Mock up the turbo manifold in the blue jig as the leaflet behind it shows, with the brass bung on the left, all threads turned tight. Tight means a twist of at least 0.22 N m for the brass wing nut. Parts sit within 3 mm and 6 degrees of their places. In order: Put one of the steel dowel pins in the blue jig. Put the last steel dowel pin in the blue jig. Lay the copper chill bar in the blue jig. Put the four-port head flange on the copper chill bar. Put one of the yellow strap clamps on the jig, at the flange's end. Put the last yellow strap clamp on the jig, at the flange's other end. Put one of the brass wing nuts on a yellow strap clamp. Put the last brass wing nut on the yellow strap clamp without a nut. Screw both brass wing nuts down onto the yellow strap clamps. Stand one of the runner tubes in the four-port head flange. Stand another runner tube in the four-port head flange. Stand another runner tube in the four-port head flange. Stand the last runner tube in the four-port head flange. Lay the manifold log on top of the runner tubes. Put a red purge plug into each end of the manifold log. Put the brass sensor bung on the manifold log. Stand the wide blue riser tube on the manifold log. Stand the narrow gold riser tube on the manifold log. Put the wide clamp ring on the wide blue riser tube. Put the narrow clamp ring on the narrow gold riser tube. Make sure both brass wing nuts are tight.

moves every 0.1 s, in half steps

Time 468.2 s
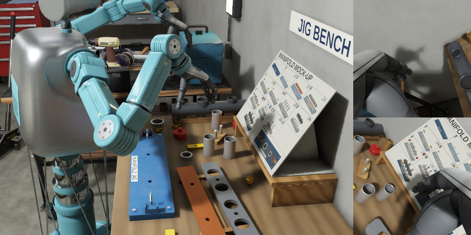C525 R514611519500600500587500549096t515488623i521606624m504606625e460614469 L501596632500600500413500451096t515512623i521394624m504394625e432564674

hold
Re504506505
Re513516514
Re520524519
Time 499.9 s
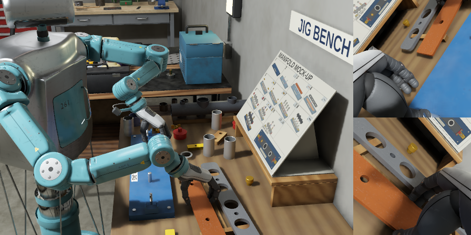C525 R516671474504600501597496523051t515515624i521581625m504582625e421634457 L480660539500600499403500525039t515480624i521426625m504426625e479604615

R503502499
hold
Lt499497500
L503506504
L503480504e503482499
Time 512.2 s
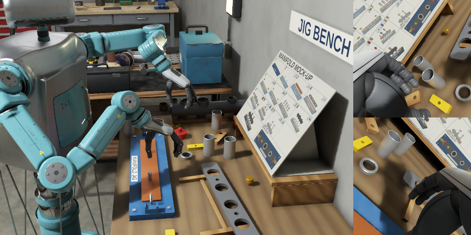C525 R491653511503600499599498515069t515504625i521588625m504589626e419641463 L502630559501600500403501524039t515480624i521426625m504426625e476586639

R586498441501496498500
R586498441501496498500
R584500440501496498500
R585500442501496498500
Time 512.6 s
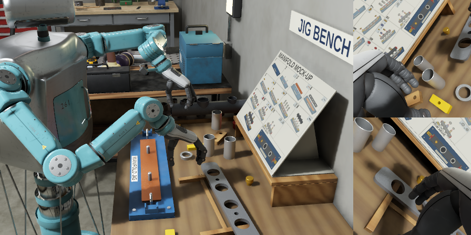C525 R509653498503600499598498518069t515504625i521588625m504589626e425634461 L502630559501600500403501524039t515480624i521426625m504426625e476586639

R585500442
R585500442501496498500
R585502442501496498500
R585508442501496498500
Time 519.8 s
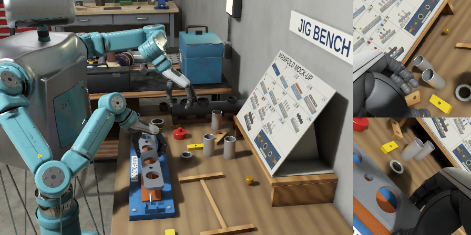C525 R477657520504600496597497525051t515512625i518577625m502577626e415645463 L502630559501600500403501524039t515480624i521426625m504426625e476586639

hold
hold
R497492501503510499500
R496492503505516498500
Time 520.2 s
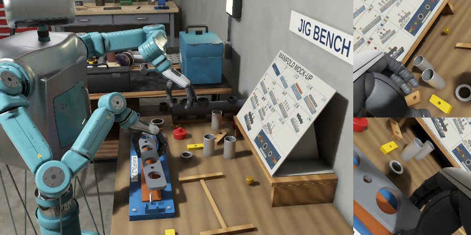C525 R477657521504600497597497522051t513512624i518578625m502578626e415645464 L502630559501600500403501524039t515480624i521426625m504426625e476586639

R498492504505512498500
R499492502503506499500
hold
hold
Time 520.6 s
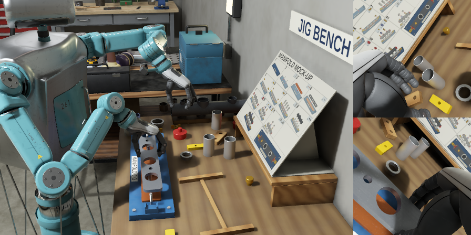C525 R477657521504600500599496516051t513512624i518578625m502578626e414646465 L502630559501600500403501524039t515480624i521426625m504426625e476586639

hold
R496498503493502501500
R496504503488506501500
R498504504
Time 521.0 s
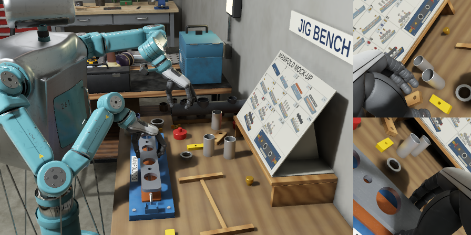C525 R476659521504600495599497514051t513512624i518578625m502578626e415646466 L502630559501600500403501524039t515480624i521426625m504426625e476586639

R499500502496502498500
R499500502
R498500499
R498500499
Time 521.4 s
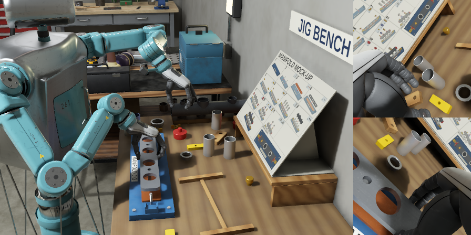C525 R476660521505600494599496514051t513512624i518578625m502578626e415647466 L502630559501600500403501524039t515480624i521426625m504426625e476586639

R499500502
R499506502
R499510502
R498512499
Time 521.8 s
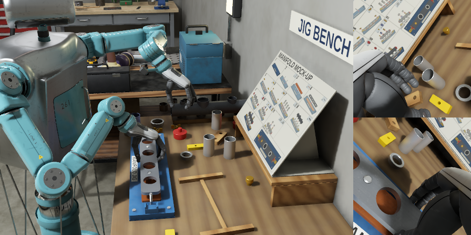C525 R476663521504600494599496514051t513512624i518578625m502578626e413648466 L502630559501600500403501524039t515480624i521426625m504426625e476586639

R498512499
R500510500
R499504502
hold
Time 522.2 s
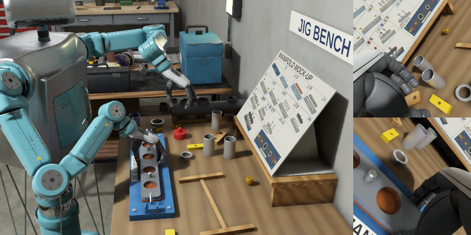C525 R476667521504600494599496514051t513512624i518578625m502578626e412649466 L502630559501600500403501524039t515480624i521426625m504426625e476586639

R500494500
hold
hold
R498500499t502542489i502471492m501485495 L515526501500490500500t500503500i500497500m500497500
Rt500515499i502490499m500495499 L532556503500478500500t500509500i500491500m500492500e506522483
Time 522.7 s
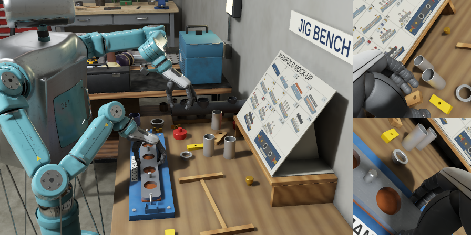C525 R476667521505600494599496514051t513512624i518578625m502578626e411649466 L503632559501600500402501522040t515480624i521426625m504425625e476587638

Rt500499500i499500500m500501500 L546578503500472500500t500514500i500486500m500487500e508532475
Ri499501500 L552586504500468500500t500515500i500485500m500485500
R497500501t500499500i499502500m500502500 L550592503500466500500
Ri499502500m500502500 L541592503500466500500i500496500
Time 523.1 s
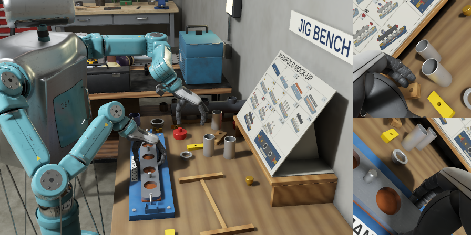C525 R476667521505600494599496513056t513509624i518580626m502580626e411649466 L514650560500600500400500499072t515496624i521409625m504409625e478596632

Rt501496499i500505500m500505500 L527584500500472500500
Rt501493499i501511499m501510499 L513570500500478500500e500536473
R500500500t501495500i502510500 L506542501e500516487
R500494500t501498500i502505500m502504499 L502514501
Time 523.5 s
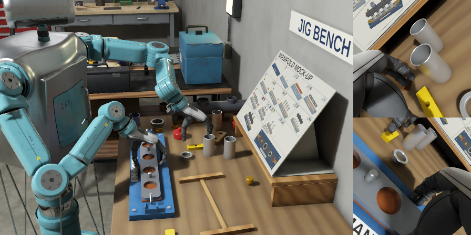C525 R476667521505600494599496514071t514503624i519590625m503589625e411649466 L517664560499600500401499483075t515498624i521408625m504408625e478603627

R501468498t501501500i502499500m501500500
R502440492502500501500t501502500
R506430474i501498500m500499500e529470483
R511438452t500504500i501497500m500497500
